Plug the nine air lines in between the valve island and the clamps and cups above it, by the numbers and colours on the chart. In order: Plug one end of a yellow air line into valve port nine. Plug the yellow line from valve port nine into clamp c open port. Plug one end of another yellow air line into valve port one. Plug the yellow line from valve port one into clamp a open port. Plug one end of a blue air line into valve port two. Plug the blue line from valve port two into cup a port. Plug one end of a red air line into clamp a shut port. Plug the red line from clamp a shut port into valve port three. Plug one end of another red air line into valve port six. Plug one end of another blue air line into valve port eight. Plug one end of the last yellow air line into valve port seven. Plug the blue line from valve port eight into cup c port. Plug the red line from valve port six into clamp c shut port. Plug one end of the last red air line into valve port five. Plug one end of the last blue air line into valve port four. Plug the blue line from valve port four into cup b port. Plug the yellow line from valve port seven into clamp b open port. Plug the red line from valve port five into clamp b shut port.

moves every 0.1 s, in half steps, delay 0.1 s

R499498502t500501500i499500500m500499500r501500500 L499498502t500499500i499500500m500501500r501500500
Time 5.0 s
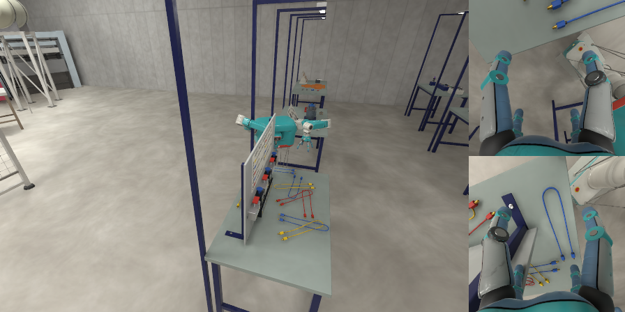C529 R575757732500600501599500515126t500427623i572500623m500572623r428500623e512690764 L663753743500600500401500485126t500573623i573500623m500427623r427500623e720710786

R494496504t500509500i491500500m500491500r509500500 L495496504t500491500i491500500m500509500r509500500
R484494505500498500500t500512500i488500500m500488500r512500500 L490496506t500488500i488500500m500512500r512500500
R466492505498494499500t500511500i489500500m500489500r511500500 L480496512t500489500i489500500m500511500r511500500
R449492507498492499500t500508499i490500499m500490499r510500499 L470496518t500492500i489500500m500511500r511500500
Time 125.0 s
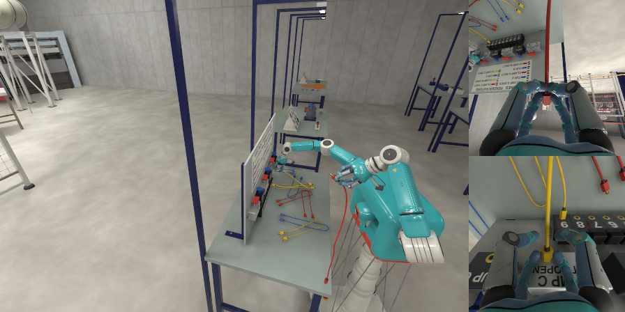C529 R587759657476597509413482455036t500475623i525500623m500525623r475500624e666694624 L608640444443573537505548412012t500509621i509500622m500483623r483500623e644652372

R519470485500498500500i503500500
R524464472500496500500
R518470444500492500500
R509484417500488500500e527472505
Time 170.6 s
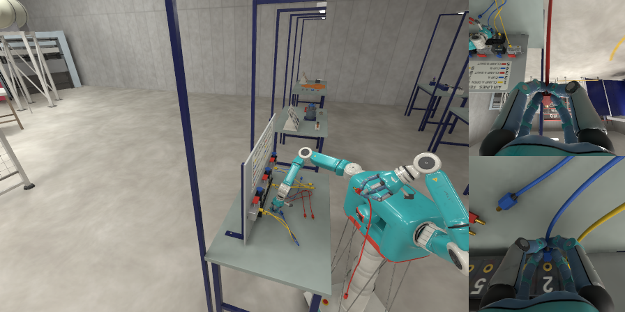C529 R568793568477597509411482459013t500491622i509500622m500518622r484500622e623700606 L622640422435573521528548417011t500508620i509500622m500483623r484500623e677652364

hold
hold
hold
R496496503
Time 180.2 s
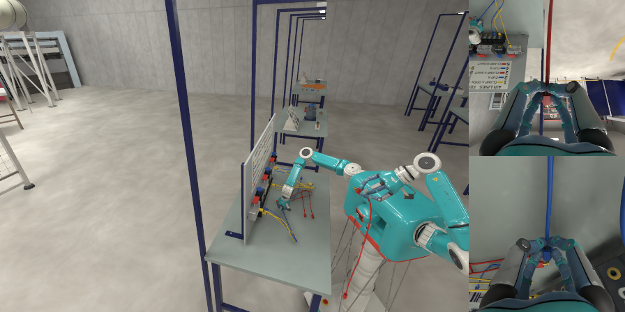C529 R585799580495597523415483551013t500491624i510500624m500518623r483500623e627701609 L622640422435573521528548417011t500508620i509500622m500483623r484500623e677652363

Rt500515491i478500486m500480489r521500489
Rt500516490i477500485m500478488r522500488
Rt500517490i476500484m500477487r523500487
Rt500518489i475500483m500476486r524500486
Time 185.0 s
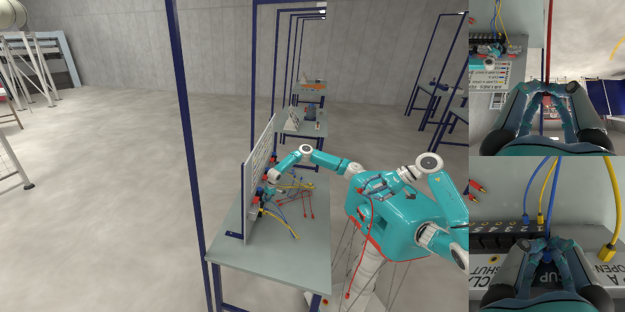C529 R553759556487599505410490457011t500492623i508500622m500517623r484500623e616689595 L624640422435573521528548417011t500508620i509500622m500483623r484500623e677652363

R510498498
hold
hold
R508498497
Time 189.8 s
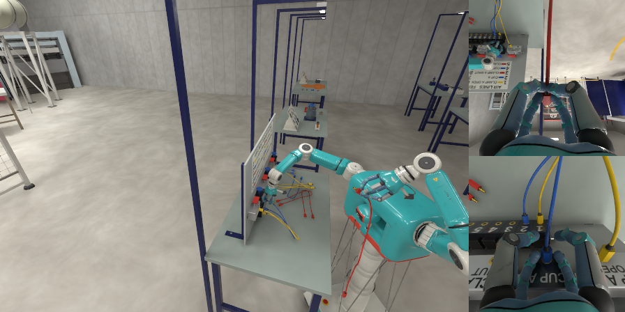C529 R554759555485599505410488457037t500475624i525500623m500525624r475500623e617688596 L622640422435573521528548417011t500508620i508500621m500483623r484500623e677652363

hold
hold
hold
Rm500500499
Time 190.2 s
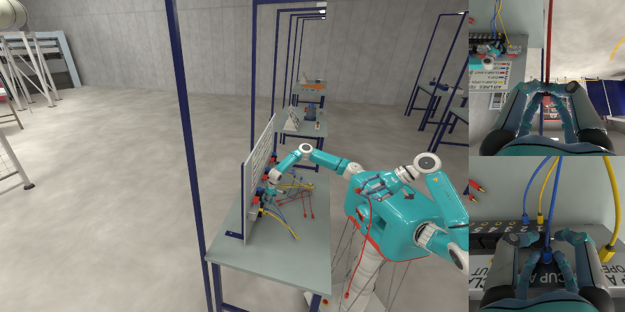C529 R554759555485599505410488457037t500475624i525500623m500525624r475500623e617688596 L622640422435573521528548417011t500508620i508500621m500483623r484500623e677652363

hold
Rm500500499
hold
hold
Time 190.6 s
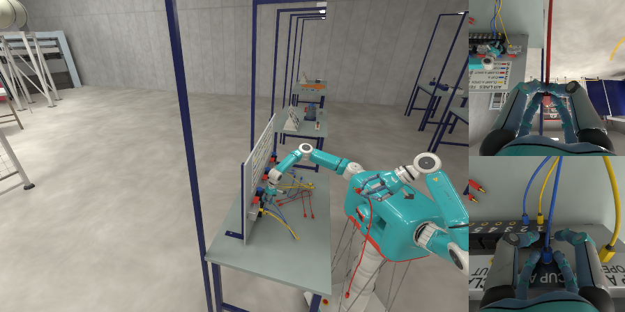C529 R554759555485599505410488457035t500475624i525500623m500524623r475500623e617688596 L622640422435573521528548417011t500508620i508500621m500483623r484500623e677652363

hold
Rm500501501
hold
hold
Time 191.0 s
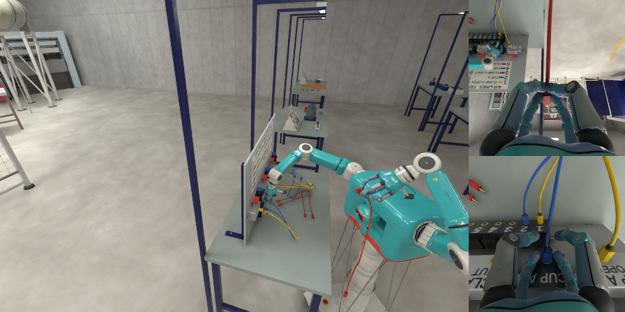C529 R554759555485599505410488457036t500475624i525500623m500524623r475500623e617688596 L622640422435573521528548417011t500508620i508500621m500483623r484500623e677652363

hold
hold
hold
hold
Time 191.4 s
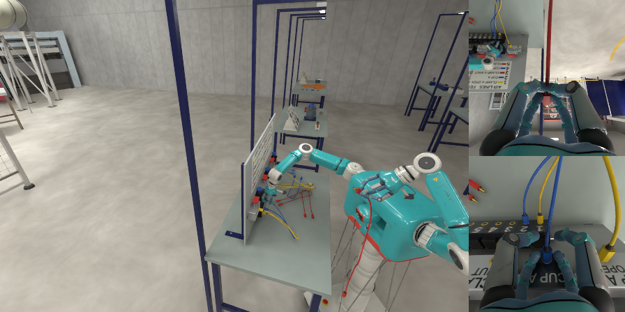C529 R554759555485599505410488457036t500475624i525500623m500525623r475500623e617688596 L622640422435573521528548417011t500508620i508500621m500483623r484500623e677652363

hold
hold
hold
hold
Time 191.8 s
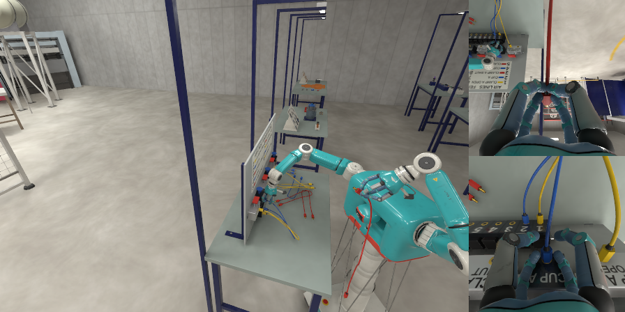C529 R554759555485599505410488457036t500475624i525500623m500525623r475500623e617688596 L622640422435573521528548417011t500508620i508500621m500483623r484500623e677652363

hold
hold
hold
hold
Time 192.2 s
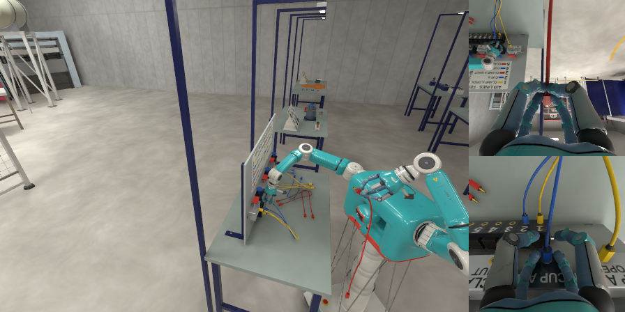C529 R554759555485599505410488457036t500475624i525500623m500525623r475500623e617688596 L622640422435573521528548417011t500508620i508500621m500483623r484500623e677652363

R505490498t500496500i504500500m500504500r496500500
R513482497m500505500
R527472491500496500500m500504500
R540464487502488501500m500501500
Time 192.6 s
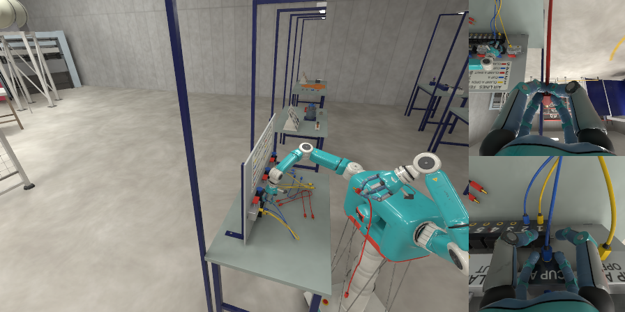C529 R556757555485599505411488457043t500472624i528500623m500528623r472500623e618687597 L622640422435573521528548417011t500508620i508500621m500483623r484500623e677652363

R561466482501472503500
R577472477500456504500
R592476473501442507500
R601476471501432507500
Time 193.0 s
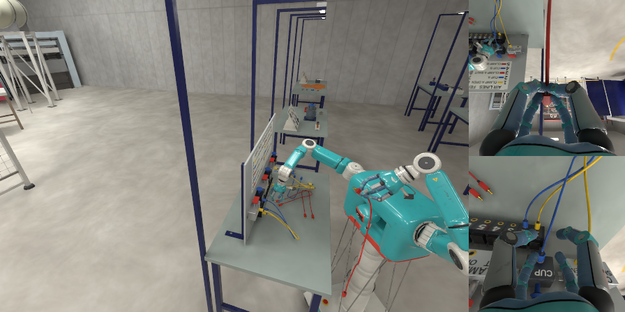C529 R569750550481598501424486436044t500471624i529500623m500528623r471500623e624683603 L622640422435573521528548417011t500508620i508500621m500483623r484500623e677652363

R599480470499430506500e544480536
R591484472499436506500
R569490479498454504500
R545496487499470502500
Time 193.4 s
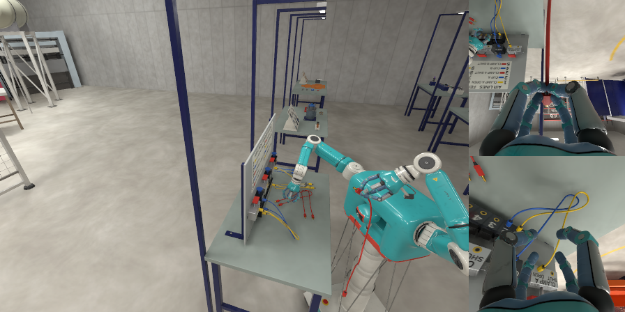C529 R589747544478597491464483408044t500471624i529500623m500528623r471500623e633679611 L623640422435573521528548417011t500508620i508500621m500483623r484500623e677652363

R521498495500486500500
hold
hold
R500498500500500500500
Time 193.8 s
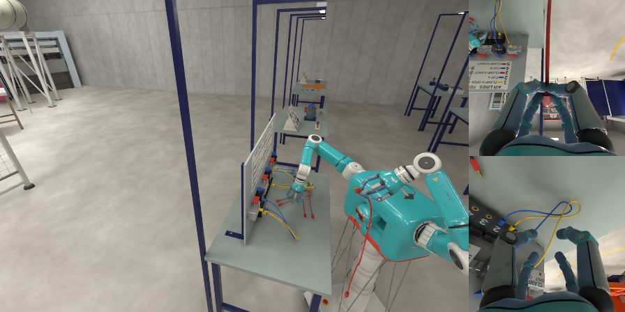C529 R593747543478597488472483406044t500471624i529500623m500528623r471500623e635679613 L622640422435573521528548417011t500508620i508500621m500483623r484500623e677652363

hold
hold
hold
hold
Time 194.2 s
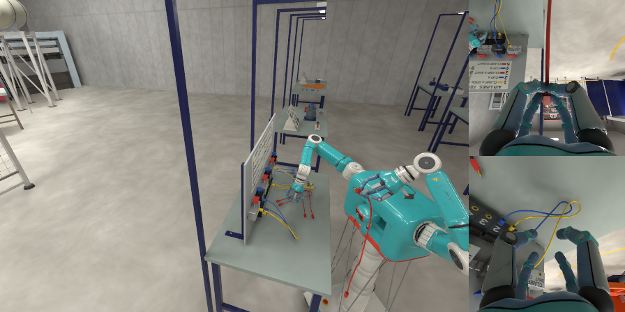C529 R593747543478597488472483406044t500471624i529500623m500528623r471500623e635679612 L622640422435573521528548417011t500508620i508500621m500483623r484500623e677652363

hold
hold
hold
hold
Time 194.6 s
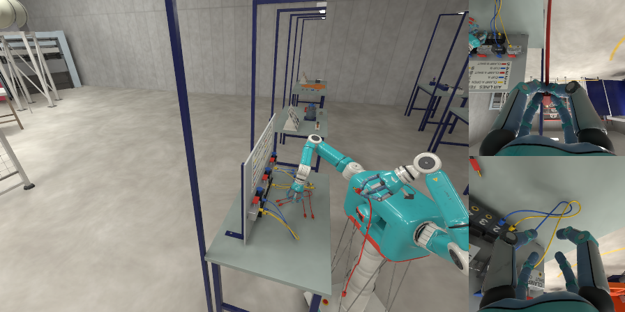C529 R593747543478597488472483406044t500471624i529500623m500528623r471500623e635679612 L622640422435573521528548417011t500508620i508500621m500483623r484500623e677652363

hold
hold
Li465500465
hold
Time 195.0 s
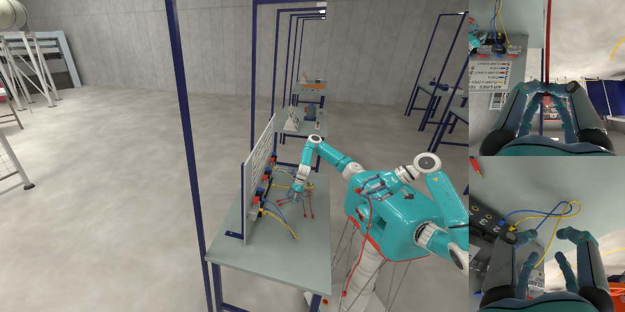C529 R593747543478597488472483406044t500471624i529500623m500528623r471500623e635679612 L622640422435573521528548417011t500508620i508500621m500483623r484500623e677652363

hold
hold
hold
hold
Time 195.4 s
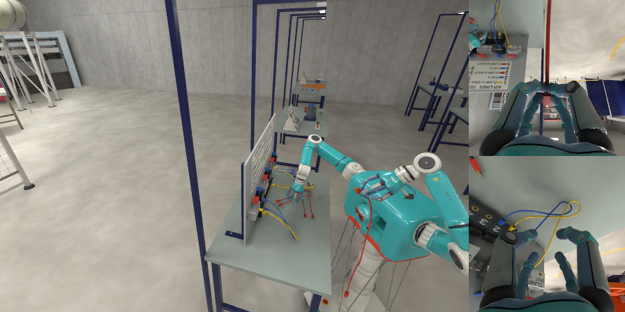C529 R593747543478597488472483406044t500471624i529500623m500528623r471500623e635679612 L622640422435573521528548417011t500508620i508500621m500483623r484500623e677652363

hold
hold
hold
hold
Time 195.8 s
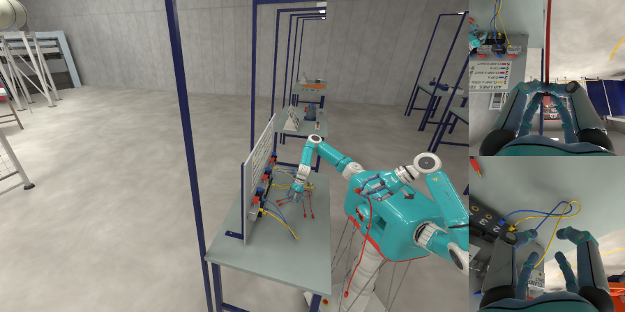C529 R593747543478597488472483406044t500471624i529500623m500528623r471500623e635679612 L622640422435573521528548417011t500508620i508500621m500483623r484500623e677652363

hold
hold
hold
hold
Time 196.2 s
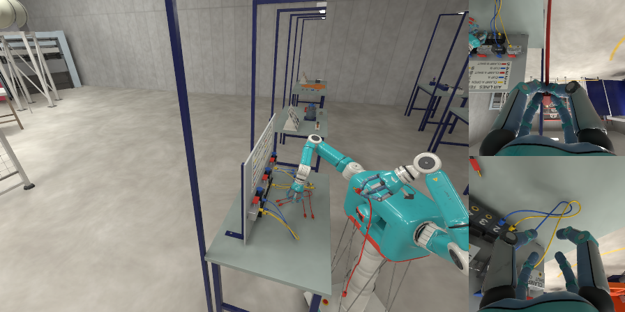C529 R593747543478597488472483406044t500471624i529500623m500528623r471500623e635679612 L622640422435573521528548417011t500508620i508500621m500483623r484500623e677652363

hold
hold
hold
B496500498
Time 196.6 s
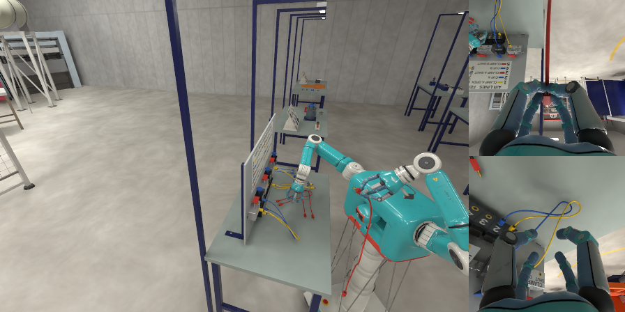C529 R593747543478597488472483406044t500471624i529500623m500528623r471500623e635679612 L622640422435573521528548417011t500508620i508500621m500483623r484500623e677652363

B488500495
R506496501 B479500490
B471500485
B462500481
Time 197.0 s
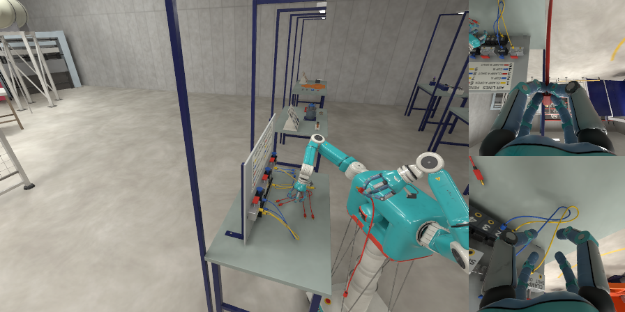C529 R600747545478597489471483406044t500471624i529500623m500528623r471500623e642679614 L627640424435573522527548417011t500508620i508500621m500483623r484500623e680652364

B454500476
R504496502 Lt500480485i469500473m500536472r536500472 B448500472
Lt500483488i473500479m500531478r531500478 B442500469
B437499466
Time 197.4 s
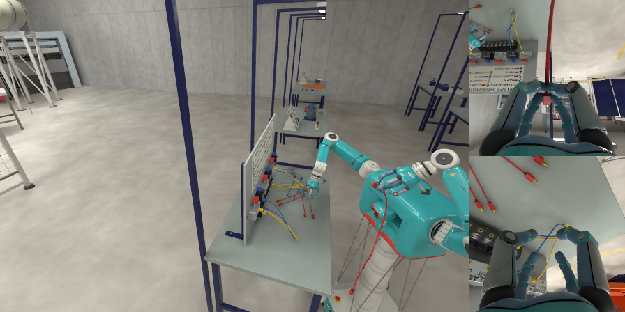C529 R624747554478597490466483408044t500471624i529500623m500528623r471500623e667679620 L645640431437573525522548415011t500508620i508500621m500483623r483500623e693652368

L504496502 B433499462
Lt500482487i471500477m500533476r533500476 B431500456
R504498502 Lt500479484i468500472m500536471r536500471 B429500452
Lt500477481i466500467m500539467r539500467 B429500452
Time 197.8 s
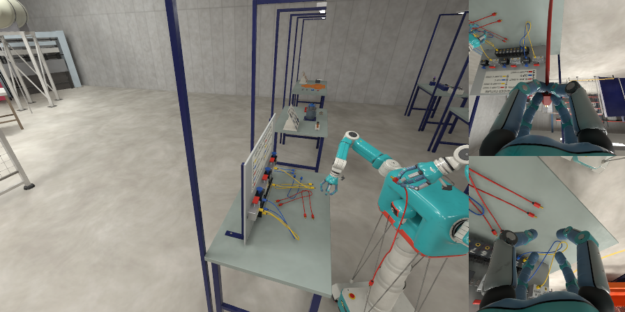C529 R662747564477597492458482411044t500471624i529500623m500528623r471500623e714679627 L673640440439573530515548414011t500508620i508500621m500483623r483500623e718652374

Li466500468r538500467 B430501450
Lt500482487i472500477m500533476r532500476 B434500451
Lt500483488i473500479m500531478r531500478 B437500453
B442501454
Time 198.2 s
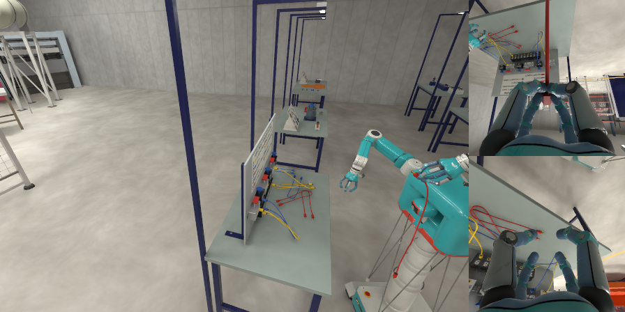C529 R693747571476597493452482414044t500471624i529500623m500528623r471500623e745679629 L695640447441573534509548413011t500508620i508500621m500483623r483500623e732652377

B448500458
Lt500481487i471500477m500533476r533500476 B455500463
Lt500479484i468500472m500536471r536500471 B463500466
Lt500483488i473500479m500531478r531500478 B471500470
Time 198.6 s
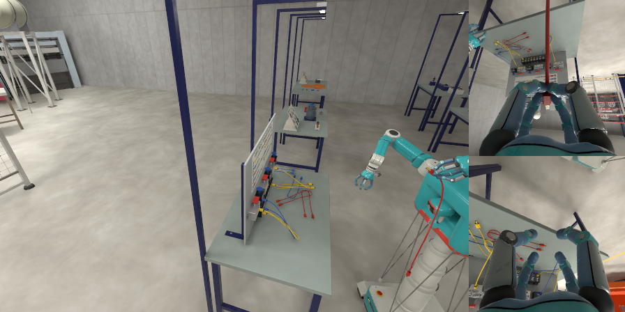C529 R720747576476597495446482418044t500471624i529500623m500528623r471500623e777679630 L713640452444573539502548412011t500508621i508500621m500483623r483500623e746652380

R498498499 B480499475
B490499481
L496500500i473500478 B500499485
R496500500 B511499486
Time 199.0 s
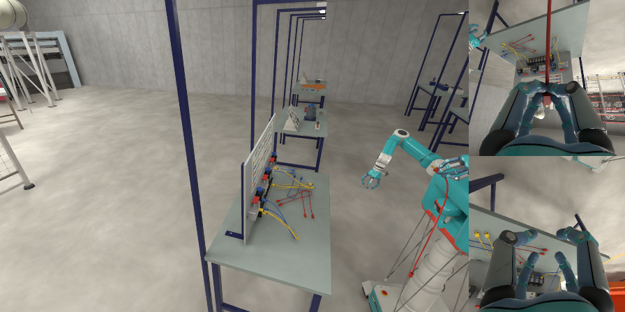C529 R731747579475597497442482421044t500471624i529500623m500528623r471500623e794679631 L718640456446573541498548412011t500508621i508500621m500483623r483500623e748652382

B521498484
B531498483
B541498483
L496498500 B549498478
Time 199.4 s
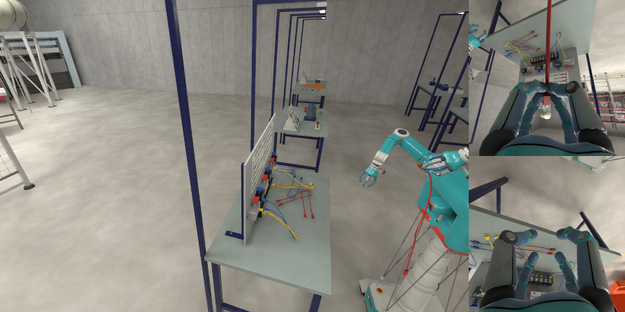C529 R725747588475597498436482425044t500471624i529500623m500528623r471500623e792679634 L703640466449573545491548413011t500508621i508500621m500483623r483500623e728652390

B556498470
B561497465
B565496462
B568496462
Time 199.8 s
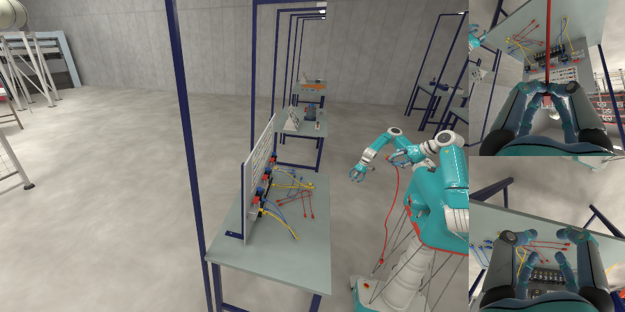C529 R715747601475597501428483433044t500471624i529500623m500528623r471500623e787679639 L679640482454573551482548414011t500508621i508500621m500483623r483500623e701652402

L499498502 B569495463
B568494464
Lt500482487i472500477m500532477r532500477 B566493468
Lt500479484i469500472m500536472r535500472 B562493475
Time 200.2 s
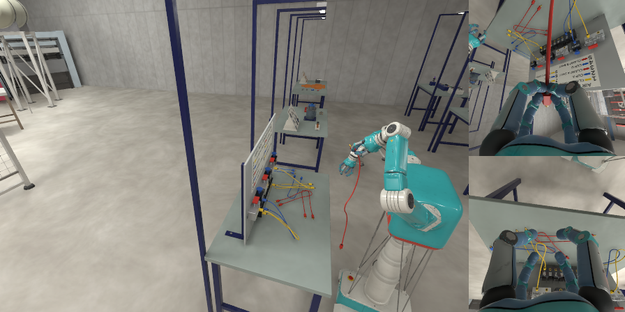C529 R703747624476597505417483446044t500471624i529500623m500528623r471500623e780679650 L647640513464573558467548419011t500508621i508500621m500483623r483500623e650652434

Lt500478483i467500470m500537470r537500470 B556493481
Lt500483488i473500479m500531478r531500478 B550492487
B543491493
L507496495 B534491499
